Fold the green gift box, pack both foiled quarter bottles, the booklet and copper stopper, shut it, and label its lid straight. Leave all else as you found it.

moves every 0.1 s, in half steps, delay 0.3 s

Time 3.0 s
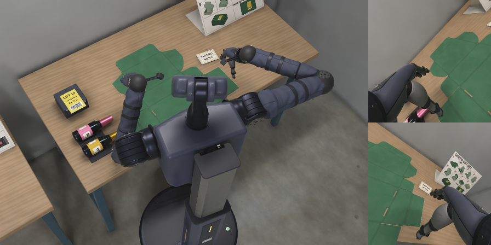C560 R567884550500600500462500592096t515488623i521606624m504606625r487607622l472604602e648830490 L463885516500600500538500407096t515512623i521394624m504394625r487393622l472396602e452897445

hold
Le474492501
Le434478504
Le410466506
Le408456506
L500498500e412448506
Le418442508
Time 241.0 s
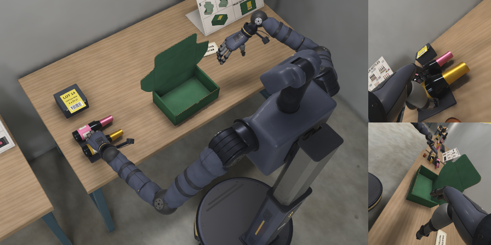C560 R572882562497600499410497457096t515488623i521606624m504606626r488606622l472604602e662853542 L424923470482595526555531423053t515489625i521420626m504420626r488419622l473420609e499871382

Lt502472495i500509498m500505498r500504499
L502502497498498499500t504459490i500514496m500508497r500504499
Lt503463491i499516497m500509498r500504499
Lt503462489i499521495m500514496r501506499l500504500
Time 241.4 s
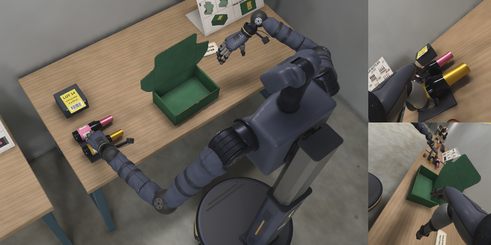C560 R572882562497600499410497457096t515488623i521606624m504606626r488606622l472604602e662853542 L424923470482595526555531422050t515488624i521423626m504423625r487423622l473425609e499871382

hold
Lr501506499l500502500
Lt504462489m500514497l500502500
L500492497
L500478497
L504454498
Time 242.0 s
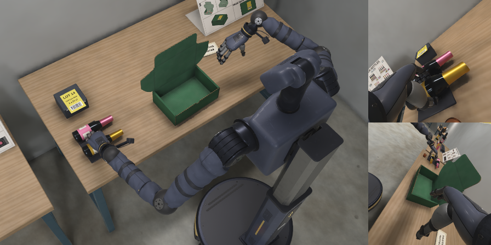C560 R572882562497600499410497457096t515488623i521606624m504606626r488606622l472604602e662853542 L424923470482595525555531423048t514486624i521423625m504423625r488422622l473426609e499871382

L513430500502500501500e504494481
L533426510503500502500t501462489l500502500
L559442535503498502500
L577462553505496504500
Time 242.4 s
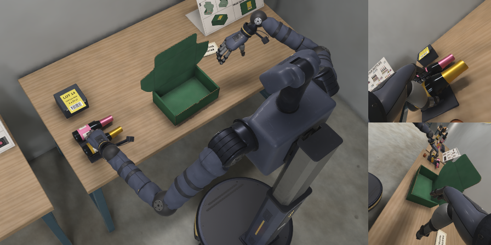C560 R572882562497600499410497457096t515488623i521606624m504606626r488606622l472604602e662853542 L425915469482595525555531423048t517486625i520423625m503423626r488424622l473427609e499870379

L581470559506496505500
L584474558505498504500t499462489l500502500
L584474558505498504500
L584478558505498504500
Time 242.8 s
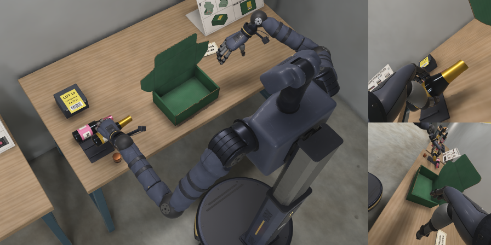C560 R572882562497600499410497457096t515488623i521606624m504606626r488606622l472604602e662853542 L440905479479594528556535425048t517486625i520423625m503424626r488424622l473428609e508878381

L585480559503498502500
L585482559503498502500
L585484559
L585484559502500501500
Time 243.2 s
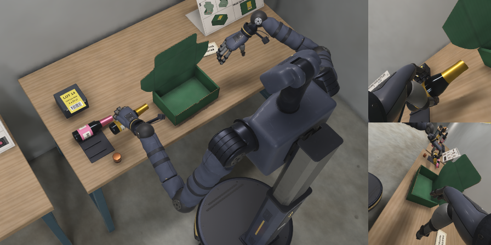C560 R572882562497600499410497457096t515488623i521606624m504606626r488606622l472604602e662853542 L458901492476592531557539427048t516486625i520423625m503424626r488424622l472429609e520887391

L584482558503500502500e536514542
L585484557503500502500t498462489m501513497r500504499l501501500e508504529
L585486557503498502500e491500526
L585488559503498502500e486496532
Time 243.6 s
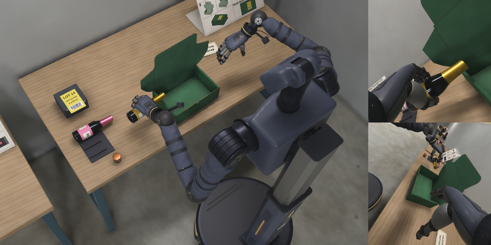C560 R572882562497600499410497457096t515488623i521606624m504606626r488606622l472604602e662853542 L477898506474591532557541429048t516486625i520423625m503424626r488424622l472429609e531891402

L584492561503500502500e483494540
L584496561503500502500e482494547
L583500560503498502500e482492554
L574512558503498502500e476488555
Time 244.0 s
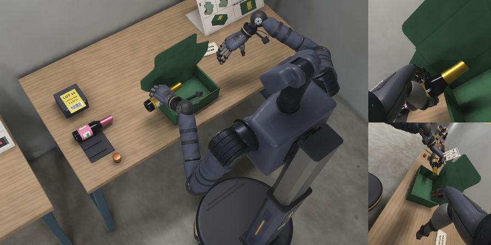C560 R572882562497600499410497457096t515488623i521606624m504606626r488606622l472604602e662853542 L496896519472590534557544431048t515486624i520423625m504423626r487424622l473428609e529891410

L558532556e477484550
L532552547502500501500e491490538
L503566535e503498520
L489568522e506500509
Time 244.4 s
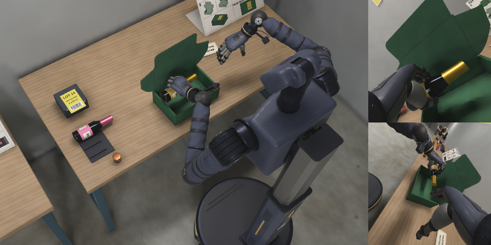C560 R572882562497600499410497457096t515488623i521606624m504606626r488606622l472604602e662853542 L512900532470589535557546432048t515486624i520424625m504424626r487424622l473428609e524889421

L486558515e505500506
L489550512e505500506
L490544510e504500508
L491534508e504500508
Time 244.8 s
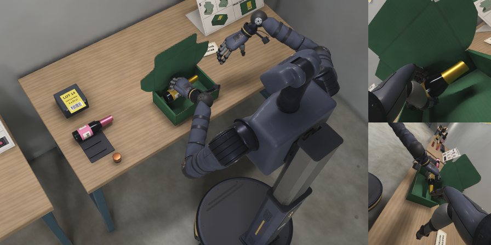C560 R572882562497600499410497457096t515488623i521606624m504606626r488606622l472604602e662853542 L511914539469588536557547433048t515487624i520424625m504424626r487424622l473428609e525888425

L496524505e504500505
L499514502
hold
hold
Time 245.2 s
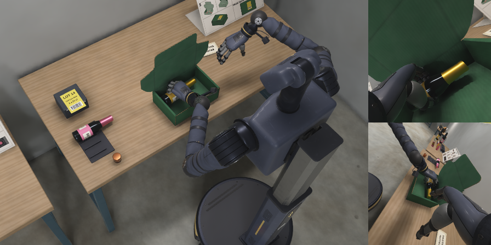C560 R572882562497600499410497457096t515488623i521606624m504606626r488606622l472604602e662853542 L509923541470588536557547433048t515487624i520424625m504424626r487424622l473428609e526888426

Lt499461489m501513496l499502500
L500500497
L500502497t499480497i500510499m501507499r500502500l500501500
Lt501500500i500499500m499500500r500501500l501500500
Lt501501500i500498500m500499500r500499500l500499500
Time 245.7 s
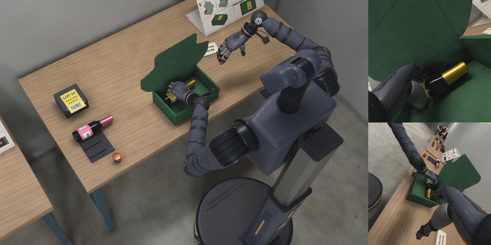C560 R572882562497600499410497457096t515488623i521606624m504606626r488606622l472604602e662853542 L509923541469588536557547432048t514487624i520424625m504424626r488423622l473427609e526888426

Lt500502500i500497500m500497500r500497500l500497500
Lt500503500i500497500m500496500r500496500l500496500
Lt500506500i500494500m500494500r500493500l499488500
Lt500504500r500495500l499490500
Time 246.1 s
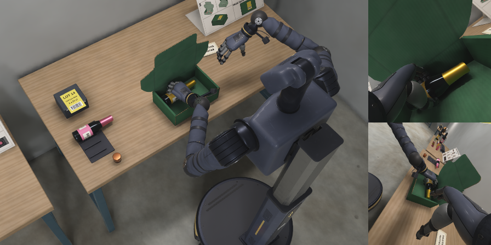C560 R572882562497600499410497457096t515488623i521606624m504606626r488606622l472604602e662853542 L509924541469588536557547433052t514489625i520422625m504422626r487422622l473426609e526888426

Lt501503500m500497499r500498500
Li501500500m500497499
Lt501502500
L502488497i500501500
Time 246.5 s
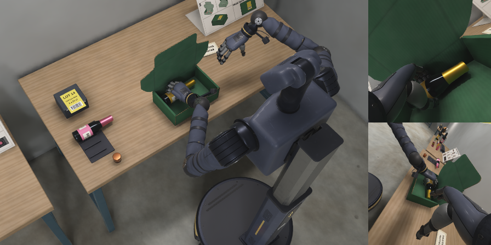C560 R572882562497600499410497457096t515488623i521606624m504606626r488606622l472604602e662853542 L509924541470588536557547433058t514490625i520416626m504418626r487416622l472415609e526888426

L508466489m500497500
L514442478t500499500
L514424468m500501500
L513422467e487500480
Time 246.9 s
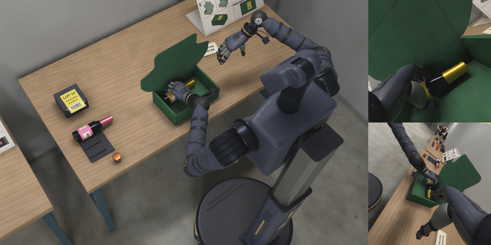C560 R572882562497600499410497457096t515488623i521606624m504606626r488606622l472604602e662853542 L510922540470588536557547433060t515491625i521416626m504416625r487416622l472414609e526888425

L509436472e487498488
L504458481e492498494
L503482492
L500496500
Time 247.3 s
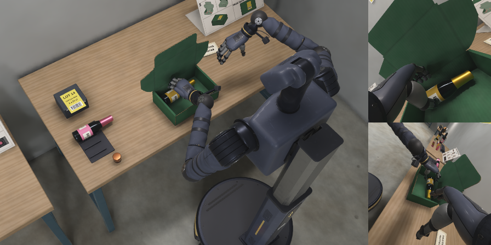C560 R572882562497600499410497457096t515488623i521606624m504606626r488606622l472604602e662853542 L513906533470588536557547433059t515490625i521416625m504416625r487416622l472414609e524889420

hold
hold
hold
L482496484498500499500t500504500i500495500m500495500r500495500l500495500
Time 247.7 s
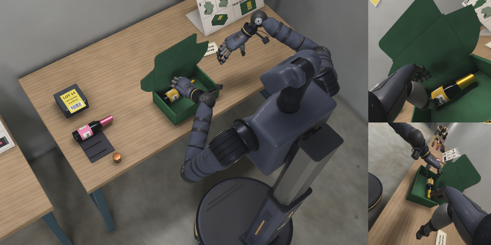C560 R572882562497600499410497457096t515488623i521606624m504606626r488606622l472604602e662853542 L513902532470588536557547433059t515490625i521416626m504416625r487416622l472414609e524889420

L461490465497500498500t500506500i500493500m500493500r500493500l500494499
L440488450494502495500t500506500
L429486439492502494500e439478444
L424484435492502494500l500499500
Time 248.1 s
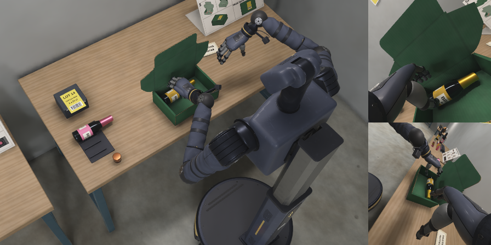C560 R573882562497600499410497457096t515488623i521606624m504606626r488606622l472604602e662853542 L509901528470589535557546432066t515493625i521412626m504412625r487412622l472410609e521888417

L423484437492502494500
L419488441492504494500
L414490448492504494500
L410496457490502493500e441450455
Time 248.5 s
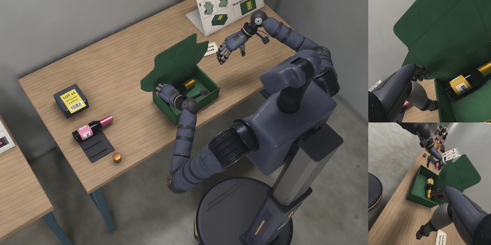C560 R572882562497600499410497457096t515488623i521606624m504606626r488606622l472604602e662853542 L493898514475592530558539428072t515497625i521410626m504410625r487409622l472407608e508882404

L404502465492502494500e445448466
L402504471492502494500e453452472
L403504472492502494500e457454480
L402506474492502494500
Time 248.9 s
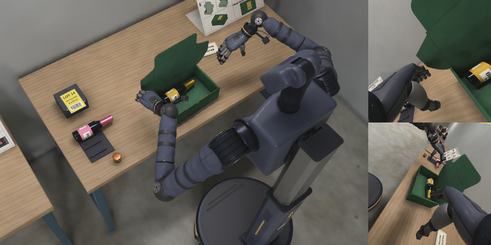C560 R572882562497600499410497457096t515488623i521606624m504606626r488606622l472604602e662853542 L473898504480595524558531425072t515497625i521410626m504410625r487409622l472408608e495872394

L400506473494502495500
L400506473494502495500
L403506472492502494500
L403506472492502494500
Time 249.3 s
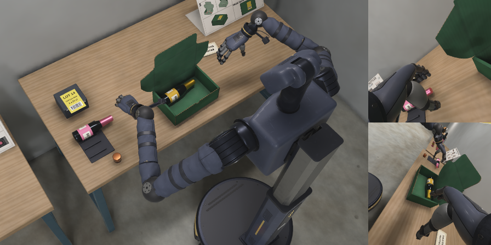C560 R572882562497600499410497457096t515488623i521606624m504606626r488606622l472604602e662853542 L451899498485597519558524422072t515497625i521410626m504410625r487409622l472408608e487862390

L402506474494502495500
L404506475494502495500
L406504475494502495500
L426504479494502495500
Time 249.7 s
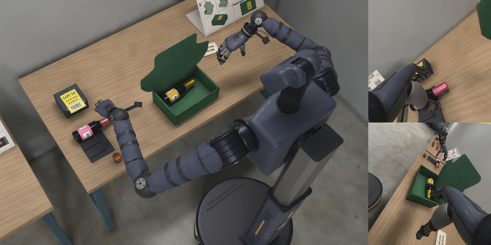C560 R572882562497600499410497457096t515488623i521606624m504606626r488606622l472604602e662853542 L429901492490599513557517420072t515497625i521410626m504410625r487409622l472408608e481854393

L446504485
L470502493498500499500
hold
hold
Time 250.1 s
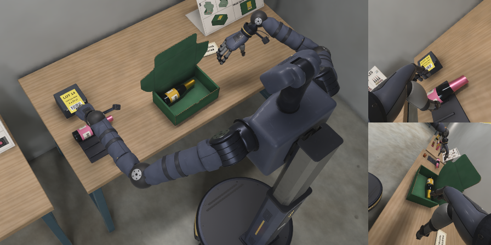C560 R572882562497600499410497457096t515488623i521606624m504606626r488606622l472604602e662853542 L412902487494599509557511418072t515497625i521410626m504410625r487409622l472408608e477851400

hold
L500520500
L499542502
L499556504
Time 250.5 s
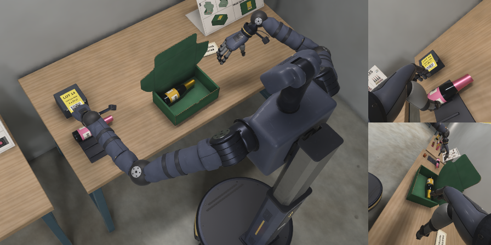C560 R572882562497600499410497457096t515488623i521606624m504606626r488606622l472604602e662853542 L411902487494599509557511418072t515497625i521410626m504410625r487409622l472408608e477851401

L499562504
L498562503
L498554503
L500540503
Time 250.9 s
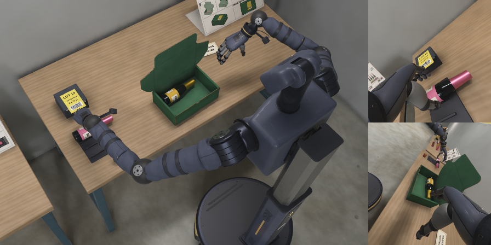C560 R572882562497600499410497457096t515488623i521606624m504606626r488606622l472604602e662853542 L411913488495599509557511418072t515497625i521410626m504410625r487409622l472408608e479855406

L500524503
L500512500
hold
hold
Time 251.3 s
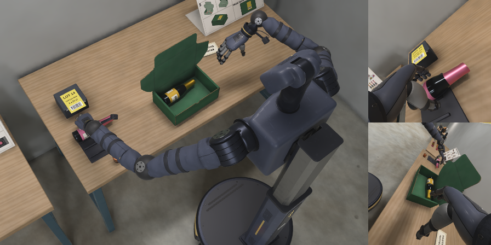C560 R572882562497600499410497457096t515488623i521606624m504606626r488606622l472604602e662853542 L411923488494599509557511418072t515497625i521410626m504410625r487409622l472408608e481858410

hold
Lt500492500i500508500m500509500r500508500l500508501
Lt500489500i500511500m500512500r500512500l500512501
Lt500489500i500511500m500512500r500512500l500511500
Lt500490500i500512500m500512500r500512500l500506499
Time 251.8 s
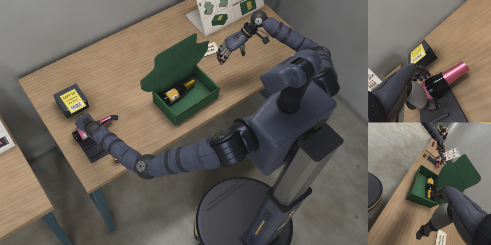C560 R572882562497600499410497457096t515488623i521606624m504606626r488606622l472604602e662853542 L411923488494599509557511418069t515495625i521411626m504411625r487411622l473410609e482858411

Lt500502500i500512500r500511500l500508499
Lt500488498i500505499m500502499r500502499l500503500
Lt502472495i500509498m500503498r500504499
Lt503459489i500514496m500505497
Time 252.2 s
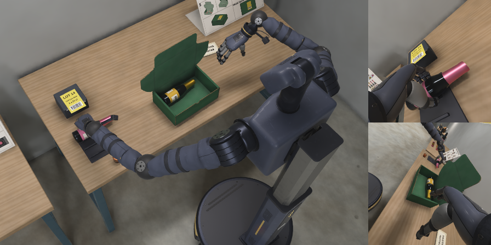C560 R572882562497600499410497457096t515488623i521606624m504606626r488606622l472604602e662853542 L410923489494599509557511418051t515489625i521424626m504424626r487424622l473423609e481858411

Lt503462490i500516496m500508498
Lt503462489i499521495m501513497l500503500
Lr501506499
Ll500502500
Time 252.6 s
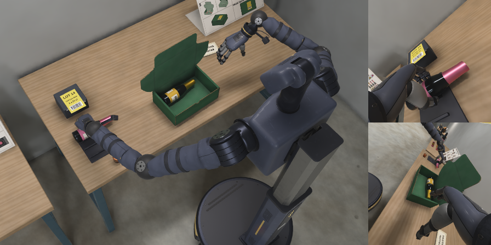C560 R572882562497600499410497457096t515488623i521606624m504606626r488606622l472604602e662853542 L411923488494599509556511418048t516485624i521422625m504422625r487422622l473424609e481858411

hold
L500490500
L500476500
L503452500
L511428498
L535424504497498500500t500462489l500502500
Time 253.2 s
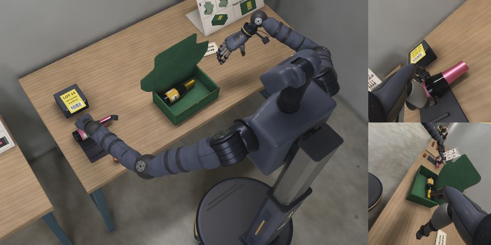C560 R572882562497600499410497457096t515488623i521606624m504606626r488606622l472604602e662853542 L411922488494599509556510418048t517485624i520422625m504423625r487422622l473425609e481857410

L570444513495498496500
L594464521494500495500e499494464
L600472523494500495500e501498476
L602474524494500495500e502502487
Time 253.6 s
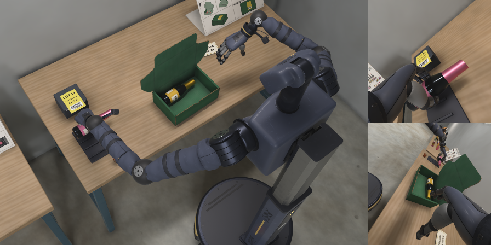C560 R572882562497600499410497457096t515488623i521606624m504606626r488606622l472604602e662853542 L416909489494600508557509419048t517485624i520422625m504423625r488423622l473426609e479854401

L602474524494500495500
L600474523494500495500t499462489i500521496
L602476524493500492500
L602476524493500492500
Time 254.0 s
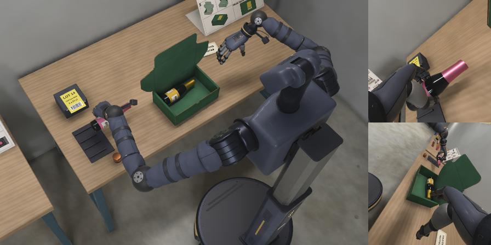C560 R572882562497600499410497457096t515488623i521606624m504606626r488606622l472604602e662853542 L438903494498600503558504419048t517485624i520422625m504423625r488423622l473427609e480855396

L599474525494500495500
L600476527494500495500
L602480532492500494500
L598484539494500495500
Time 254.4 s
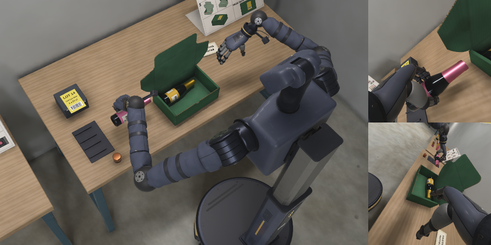C560 R572882562497600499410497457096t515488623i521606624m504606626r488606622l472604602e662853542 L461898499502600498558498419048t517486624i521423625m504423625r488423622l473427609e482858400

L595492547494500495500
L591496551494500495500t498462489
L589498555495500496500e528516579
L591500556495500496500e533512580
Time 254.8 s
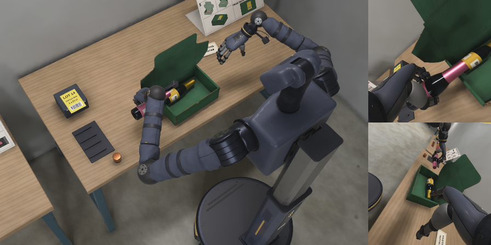C560 R572882562497600499410497457096t515488623i521606624m504606626r488606622l472604602e662853542 L483895506505600494559492419048t516486624i521423625m504423625r488423622l473427609e486863413

L591500556495500496500e537512581
L587506553495500496500
L584518548495500496500
L565540534
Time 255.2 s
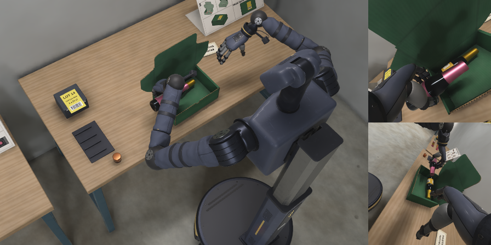C560 R572882562497600499410497457096t515488623i521606624m504606626r488606622l472604602e662853542 L503896518508599489559486420048t515486624i521423625m504423625r487423622l473426609e493867431

L536564515
L514574501500500500500
L505568496
L501558496
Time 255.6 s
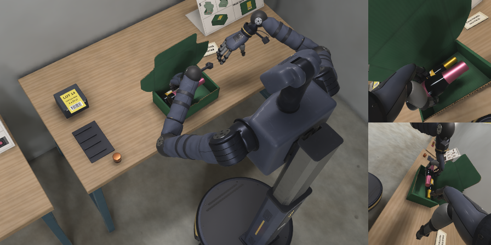C560 R572882562497600499410497457096t515488623i521606624m504606626r488606622l472604602e662853542 L519903527510599486558483421048t515486624i521423625m504423625r487423622l473426609e502871439

L502550497
L501538498e505504494
L500528500e501502498
L497516500
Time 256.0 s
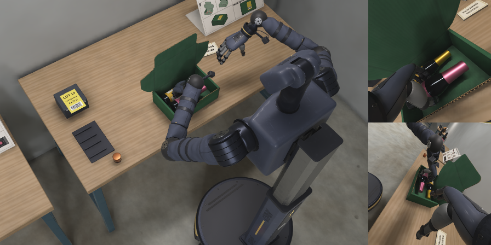C560 R572882562497600499410497457096t515488623i521606624m504606626r488606622l472604602e662853542 L520918527510599486558483421048t515486624i521423625m504423625r487422622l473426609e506875436

L498506499
hold
hold
hold
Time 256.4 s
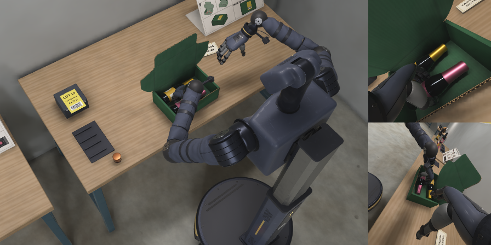C560 R572882562497600499410497457096t515488623i521606624m504606626r488606622l472604602e662853542 L520924527510599487558483421048t515486624i521423625m504423625r487423622l473426609e506875436

hold
hold
L501500498t499466492i500518497m500511498l501502500
Lt499484498i500508499m500505499r500502500l500501500
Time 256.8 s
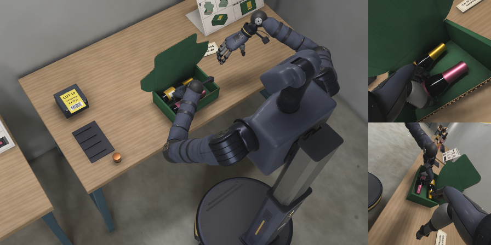C560 R572882562497600499410497457096t515488623i521606624m504606626r488606622l472604602e662853542 L520924527510599486558483421048t515486624i521423625m504423625r487422622l473426609e506875436

Lt500501500i500499500m500499500r500499500l500499500
Lt500501500i500498500m500498500r500498500l500498500
Lt500502500i500497500m500497500r500497500l500496500
Lt500503500i500496500m500496500r500496500l500496500
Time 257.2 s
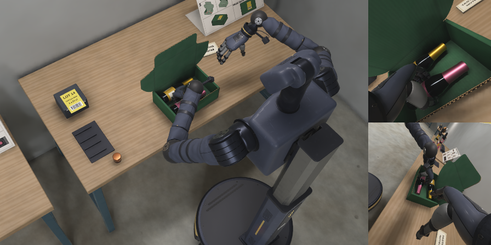C560 R572882562497600499410497457096t515488623i521606624m504606626r488606622l472604602e662853542 L520924527510599487558483421049t515487625i521423626m504423625r487422622l473426609e506875436

Lt500506499i500494500m500494500r500494500l500493500
Lt500503500r500497500l500494500
L500498500t499500500l500495500
L500482500t500498500i500501500l499496500
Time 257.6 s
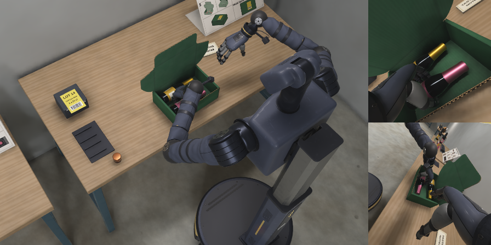C560 R572882562497600499410497457096t515488623i521606624m504606626r488606622l472604602e662853542 L520924527510599487558483421057t515490625i521418626m504418625r487418622l473422609e506876436

L497460500t500498500i500502500m500499500
L493438500m500501500
L490420497t500499500m500502500
L488424499
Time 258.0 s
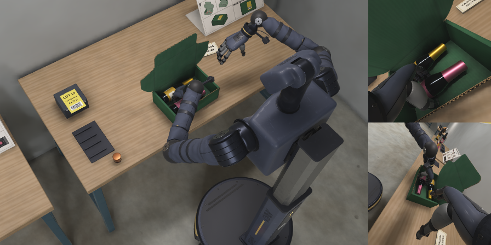C560 R572882562497600499410497457096t515488623i521606624m504606626r488606622l472604602e662853542 L520921527510599487558483421061t515491624i521415626m504415625r487416622l473414609e505875436

L488440499
L493464500
L498486499
hold
